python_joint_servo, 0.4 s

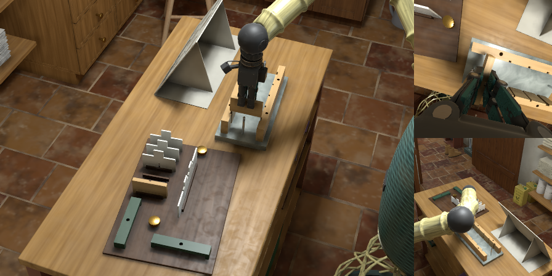R joints 137 43 44 119 115 67 56, 637 -202 143, 1 0 -100, 2 -100 0, 11. Torso joints 526. Camera 345 1178 1415, 20 -67 -72, -95 -31 2
arm.servo_j([2.391, 0.750, 0.761, 2.070, 2.009, 1.166, 0.975])
arm.gripper.move(0.011)
torso.move(0.526)

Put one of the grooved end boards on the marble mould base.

arm.servo_j([2.386, 0.751, 0.756, 2.075, 2.001, 1.158, 0.980])
arm.gripper.move(0.000)
